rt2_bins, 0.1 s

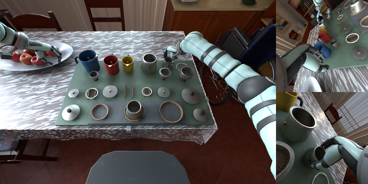R 679 -179 823, 0 0 -100, 90 43 0, 60, tips 13 3 105, 18 76 106, 3 75 105. L 566 395 920, 0 0 -100, -50 86 0, 22, tips 12 -22 104, 18 -56 105, 3 -57 105. Head 0 49. Camera 154 1 1319, 52 0 -85, 0 -100 0

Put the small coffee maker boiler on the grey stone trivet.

0 128 128 128 128 128 128 87 128 121 128 128 136 128 128 135 128 128 128 128 128 128 128 185 128 128 128 128 128 128 128 128 128 128 128
